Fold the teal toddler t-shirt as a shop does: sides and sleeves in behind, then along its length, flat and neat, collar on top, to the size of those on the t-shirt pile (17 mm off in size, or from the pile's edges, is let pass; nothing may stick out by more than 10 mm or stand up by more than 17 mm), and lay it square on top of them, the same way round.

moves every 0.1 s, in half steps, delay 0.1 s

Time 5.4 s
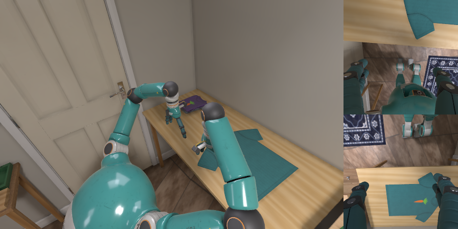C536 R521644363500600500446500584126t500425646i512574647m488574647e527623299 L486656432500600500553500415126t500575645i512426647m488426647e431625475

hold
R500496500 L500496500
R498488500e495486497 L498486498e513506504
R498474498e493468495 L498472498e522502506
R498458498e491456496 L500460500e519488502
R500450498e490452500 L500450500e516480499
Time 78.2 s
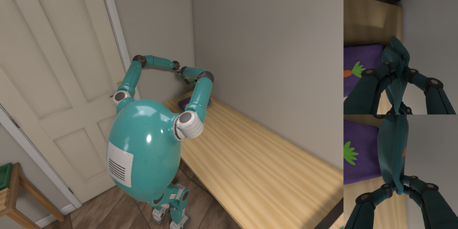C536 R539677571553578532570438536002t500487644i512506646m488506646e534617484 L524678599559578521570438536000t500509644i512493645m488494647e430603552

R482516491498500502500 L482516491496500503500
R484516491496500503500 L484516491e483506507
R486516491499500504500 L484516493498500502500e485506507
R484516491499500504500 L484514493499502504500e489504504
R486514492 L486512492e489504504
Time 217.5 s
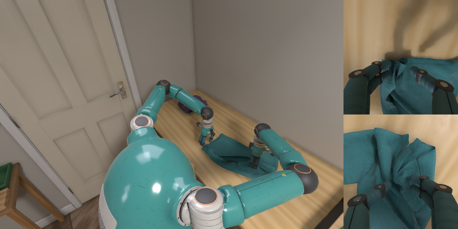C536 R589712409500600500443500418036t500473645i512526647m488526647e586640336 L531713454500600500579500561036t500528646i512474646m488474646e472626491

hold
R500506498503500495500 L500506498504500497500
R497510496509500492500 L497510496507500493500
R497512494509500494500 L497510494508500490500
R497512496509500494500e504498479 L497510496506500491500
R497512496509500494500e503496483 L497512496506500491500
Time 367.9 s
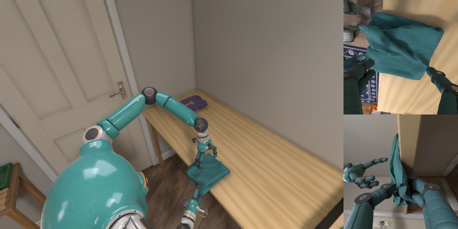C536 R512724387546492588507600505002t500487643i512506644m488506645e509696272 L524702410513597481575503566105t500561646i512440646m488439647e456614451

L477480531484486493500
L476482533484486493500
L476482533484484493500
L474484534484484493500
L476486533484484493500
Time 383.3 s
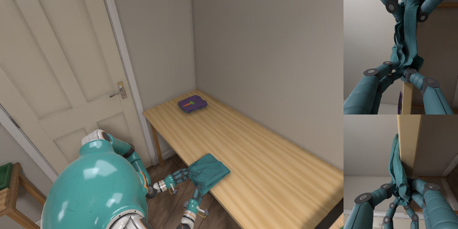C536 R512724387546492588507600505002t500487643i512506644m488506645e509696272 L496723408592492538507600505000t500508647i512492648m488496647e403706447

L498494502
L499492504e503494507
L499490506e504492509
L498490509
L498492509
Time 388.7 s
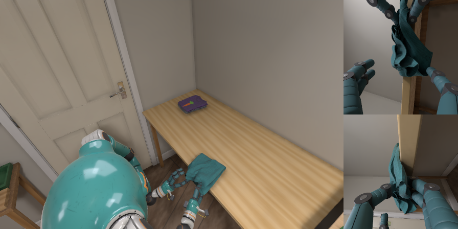C536 R512724387546492588507600505002t500487643i512506644m488506645e509696272 L490727407588470536526595516105t500562646i512439647m488439647e402710441

L520500508
L520502508
L520500508
L516498507
L511500506
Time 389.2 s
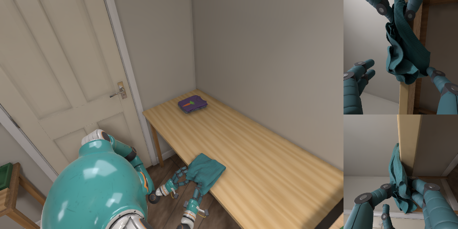C536 R512724387546492588507600505002t500487643i512506644m488506645e509696272 L496727409588470536526595516105t500562646i512439647m488439647e406709442

hold
hold
L500500500
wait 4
L498496500t500496500i500504500m500504500
L498494500t500489500i500512500m500512500
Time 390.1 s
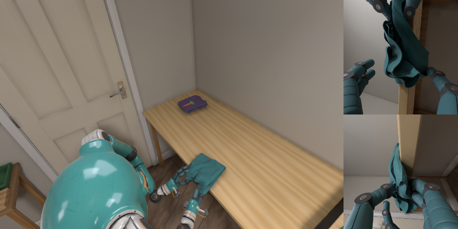C536 R512724387546492588507600505002t500487643i512506644m488506645e509696272 L497727410588470536526595516105t500562646i512439647m488439647e407708442

L496492499t500489500i500512500
L496488499t500491500i500512500m500512500
L494486501t500495500i500505500m500505500
L494484501t500496500i500505500m500505500
L494484499t500495500m500503500
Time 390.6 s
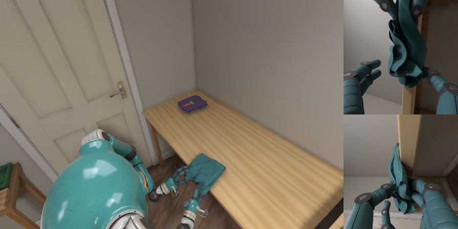C536 R512724387546492588507600505002t500487643i512506644m488506645e509696272 L496725410588470536526595516080t500550646i512453646m488453647e406708443

L494482501t500499500i500507500m500506500
L494482501i500501500m500502500
L494482501t500499500i500502500m500502500
L494480499498500502500t500487499i500509499m500509499
L493480497497500505500t500497500i500499500m500499500e498492513
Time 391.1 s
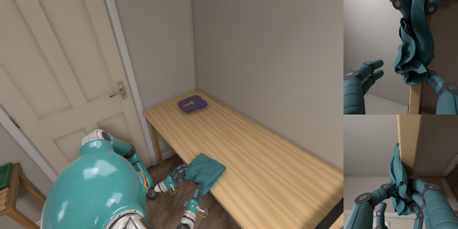C536 R512724387546492588507600505002t500487643i512506644m488506645e509696272 L495720410589470536526595516074t500548646i512457646m488457647e404706446

L493482495497500507500
L493484493495500507500
L493488493495500507500
L495492495495500507500
L495492497497500507500
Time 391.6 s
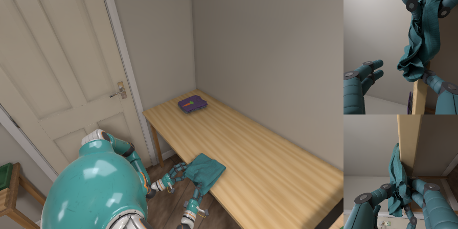C536 R512724387546492588507600505002t500487643i512506644m488506645e509696272 L493715409590477537520597512071t500545646i512457646m488457647e403705448

L497494496497500505500
L497496494496500503500
L499498494496500503500
L500500498498500502500
L500500500
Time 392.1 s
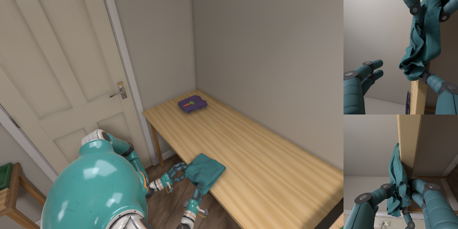C536 R512724387546492588507600505002t500487643i512506644m488506645e509696272 L492714407591483537515598509071t500545646i512457646m488456647e402705448

hold
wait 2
L497502505t500492500i500509500m500508500
L494504511t500489500i500512500m500512500
L491504514t500489500i500512500m500512500
L491502516t500488499i500512500m500512500
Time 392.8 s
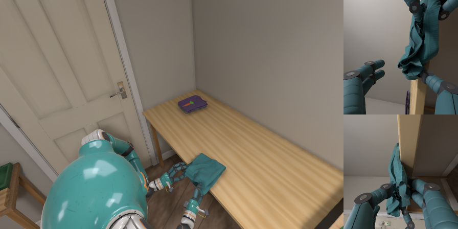C536 R512724387546492588507600505002t500487643i512506644m488506645e509696272 L491715408591483537515598509060t500540646i512462647m488462647e401705449

L489502518i500507500
L489502518t500492498i500506499m500506499
L488500521500500502500t500497500i500503500m500503500
L488498523498500502500t500496500i500504500m500504500e490482522
L487496529497500505500t500492498i500507498m500507498e489476527
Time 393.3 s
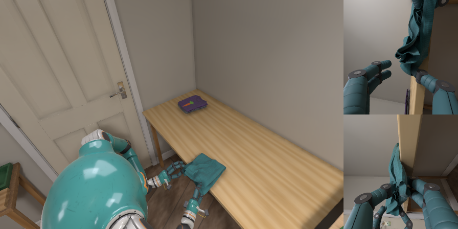C536 R512724387546492588507600505002t500487643i512506644m488505645e509696272 L488715414591484537514599509036t500527645i512474646m488474646e396701454

L488494533497502507500t500498500i500502500m500503500e483474530
L490492533495502507500t500493499i500505499m500506499e481472530
L494488530495500507500t500486496i500510498m500510498e487472527
L501484526496500509500t500497500i500502500m500502500
L506484521494500513500t500505501i500496501m500496501
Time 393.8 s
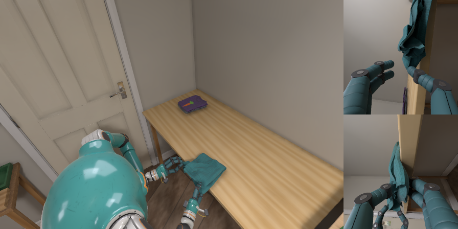C536 R512723387546492589507600505002t500487643i512506644m488505645e509697272 L485713421593490536509600505022t500520644i512481645m488481645e393695460

L514478522492500514500t500510503i500493502
Rm500484492 L523472524493502516500t500507501
L528472527493502516500t500502501
L530470529491500516500
L532470530491500518500t500497499e524452530
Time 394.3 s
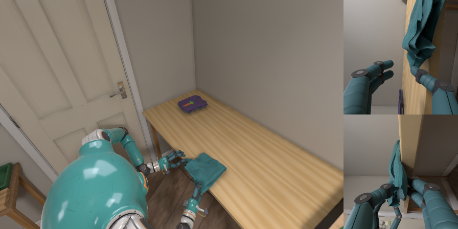C536 R512723388546492589507600505002t500486643i512505644m488505645e509697273 L490708426594505533496600496034t500529646i512477646m488478646e394687467

L534472530493502518500t500495499e526448530
L530480529493500518500t500493498e521452524
Rt500521489i500484493m500485492 L526486528493500518500t500492498e518456521
L525490526493500518500t500491498
L525494524493500518500t500490498
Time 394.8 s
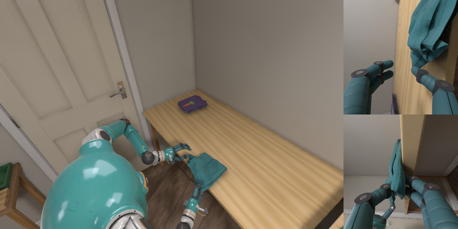C536 R512723388546492589507600505001t500486644i512505644m488503645e509697273 L499703431593526528478596484035t500530646i512477646m488477646e401673474

Rt500522489i500484492m500485492 L527498511491502518500t500494499
L527502503489504518500t500500501
L527502501487504519500t500502500
L524500499487502517500t500503500
L524502495489502516500t500502500
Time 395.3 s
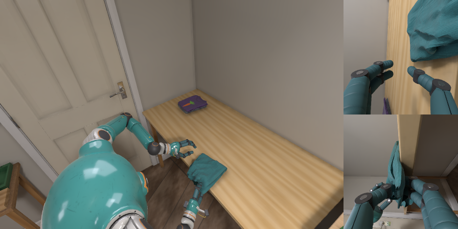C536 R512724387546492588507600505000t500486644i512504645m488503644e509696272 L506703434587543523462589475028t500523645i512477646m488477646e407665476

L522504496489504516500
L519502494487504517500
L515504495489502516500
L513504493489502516500e523476502
L509504494489502516500e521474502
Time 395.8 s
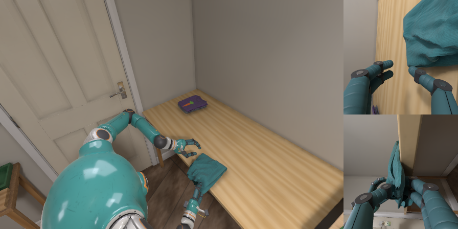C536 R512724387546492588507600505000t500486644i512504645m488503644e509696272 L511704432581557516450580468030t500524645i512477646m488477646e412661477

L507506493489502514500
L507508493489502514500
L507506493491502514500
L505506493491500514500
L505510493491500514500
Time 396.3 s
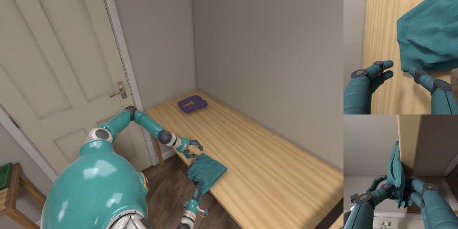C536 R512724387546492588507600505000t500486644i512504645m488503644e509697272 L513706430572569508439569461030t500524645i512477646m488477646e417656477

L505510493490502512500
L503512493492502512500
L503510495492500510500
L504510497492500510500
L504510497494502509500
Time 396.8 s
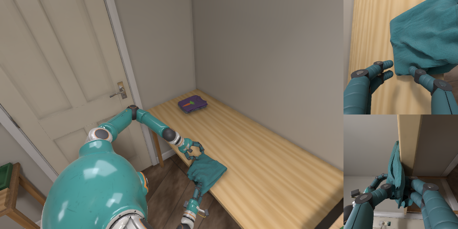C536 R512724387546492588507600505000t500486644i512504645m488503644e509697272 L514709428564577501431557456030t500524645i512477646m488477646e420655476

L502514498
L502516498
L502518498
L500516498
hold
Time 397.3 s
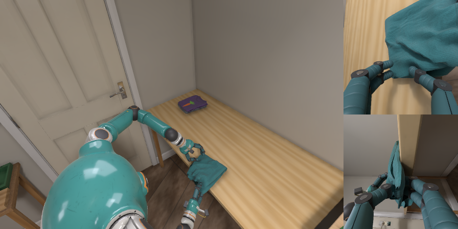C536 R512724387546492588507600505000t500486644i512504645m488503644e509697272 L514713427560580498428553455030t500524645i512477646m488477646e421656476

L500502500
hold
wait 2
L500504500
L500508500e502496500
L500510500
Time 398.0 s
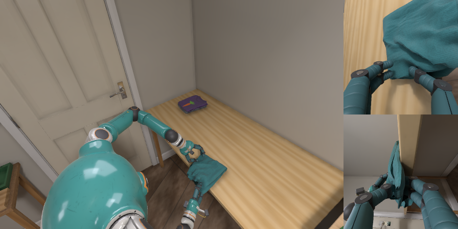C536 R512724387546492588507600505000t500486644i512504645m488503644e509697272 L514714427560580498428553455030t500524645i512477646m488477646e421657475

L500508502
L500508500
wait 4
Lt500502501
hold
L500504500
L502506502t500503501
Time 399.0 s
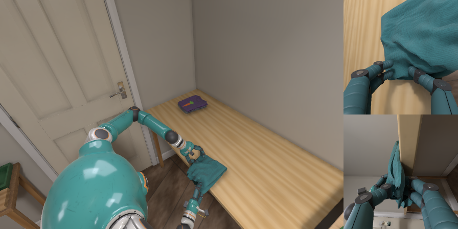C536 R512724387546492588507600505000t500486644i512504645m488503644e509696272 L514716427560580498428553455028t500523645i512477646m488477646e421657475

L506506501500502500500
L508504500500506500500
L510504500500508500500
L512504500500508500500t500504501
L514504499500508500500
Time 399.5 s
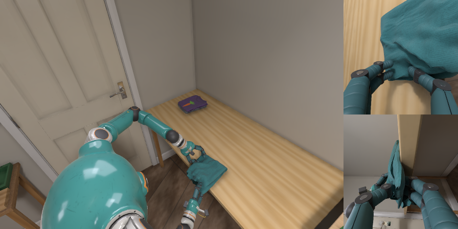C536 R512724387546492588507600505000t500486644i512504645m488503644e509696272 L515716427560580496427553457028t500523645i512477646m488477646e422657475

L516504499500510500500
L516504499500512500500t500504501
L516504497500510500500
L516504497500510500500
L516504497500510500500
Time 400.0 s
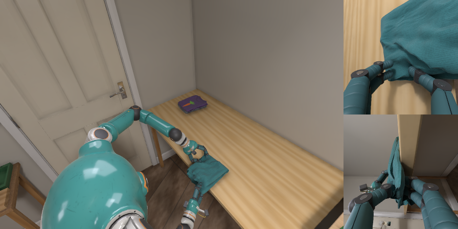C536 R512724387546492588507600505000t500486644i512504645m488503644e509696272 L519716427559580490423553464029t500524645i512477646m488477646e424655475

L514504497500510500500t500504501
L513504495500510500500
L513506495500510500500
L512506498500508500500
L510506498500506500500
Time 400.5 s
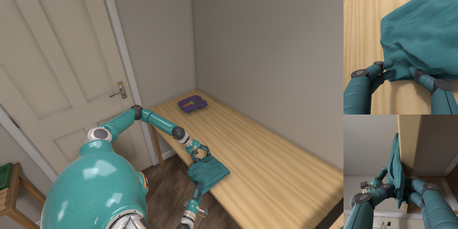C536 R512724387546492588507600505000t500486644i512504645m488503644e509696272 L523716426558580484420553472030t500524645i512477646m488477646e427654474

L508506498500506500500
Lt500504502
hold
hold
hold
hold
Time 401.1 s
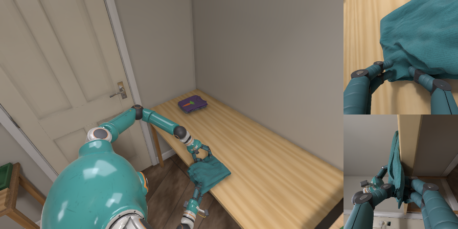C536 R512724387546492588507600505000t500486644i512504645m488503644e509696272 L524716426557580482419552475029t500524646i512477646m488477646e427653474

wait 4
L502504500t500505501
L502498500t500514500i500491500m500491500
L502492500t500525499i500483500m500483500
L500484498t500536497i500476500m500475500
L496480499t500543494i500473500m500472500
L496480501t500542492i500476500m500475500
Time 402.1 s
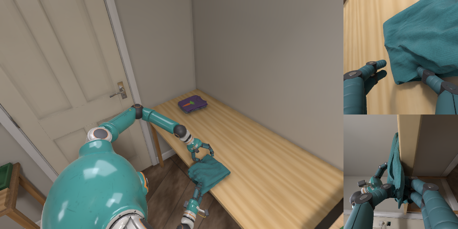C536 R512724387546492588507600505000t500486644i512504645m488503644e509696272 L524712426557580482419553475081t500554644i512455647m488455647e427652474

L496482501t500533492
L494484501501498496500
L493484503503494493500t500508498
L491484504502492491500t500498501
L488486502504490489500t500492504e485498507
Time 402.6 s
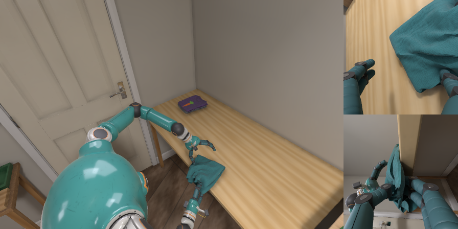C536 R512724387546492588507600505000t500486644i512504645m488503644e509696272 L523708426560578485421555473126t500585638i512440647m488439647e425650475

L487488505506490489500t500483506
L485486505506490489500t500482506i500499500
L483484505506488487500t500485505
L479488506506488487500t500492502
L477490509506488487500
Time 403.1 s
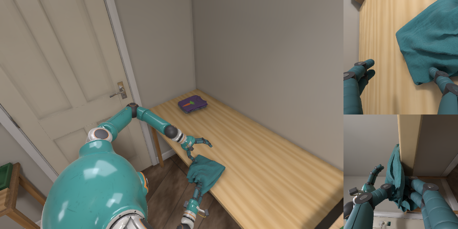C536 R512724387546492588507600505000t500486644i512504645m488503644e509697272 L518704428570571496431565469108t500564645i512439647m488439647e420651477

L477492507506488487500
L476492505507488484500
L476494505507488484500
L478496504509490484500
L478496504511492484500
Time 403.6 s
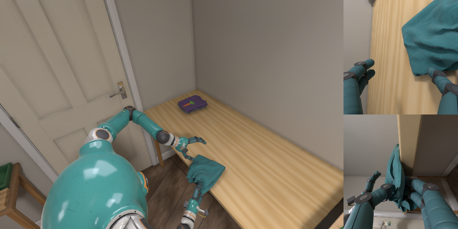C536 R512724387546492588507600505000t500486644i512504645m488503644e509697272 L512701430579561508445576466106t500562645i512439647m488439647e414656478

L476498503511494484500
L476498503513494483500
L476500503515496483500e479524496
L476500503515496481500e479524496
L474500501513496481500e476528492
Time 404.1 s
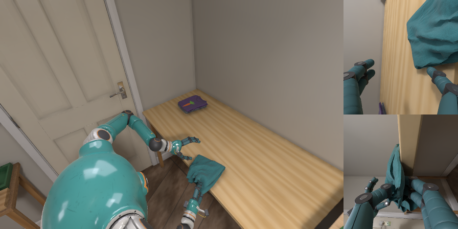C536 R512723387546492588507600505000t500486644i512504645m488503644e509696272 L506700431587546520460588474106t500562645i512439647m488439647e408664477

L473502499513496483500e478532490
L475500497515494483500e482534489
L476502492515494481500e483538487
L475502488513496481500
L475506485513496483500
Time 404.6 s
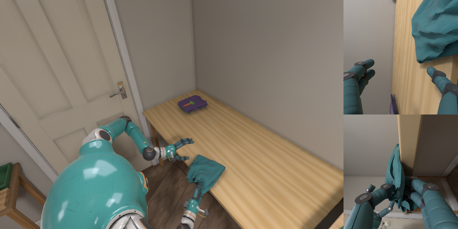C536 R512724387546492588507600505000t500486644i512504645m488503644e509696272 L499700430592527529477596485106t500562645i512439647m488439647e402672474

L472512481513496481500
L469518477511496482500
L467524476511496484500
L466526474511496484500e482542473
L468530474511498482500e484540472
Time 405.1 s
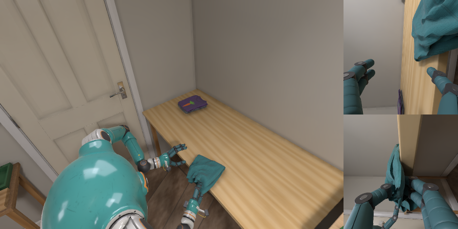C536 R512724387546492588507600505000t500486644i512504645m488503644e509696272 L490704425594509534493600495106t500562645i512439647m488439647e396685468

L471532475511498484500e484540472
L475532478509498484500e488538472
L482526481509498484500
L488526480508498488500
L492526481505498493500
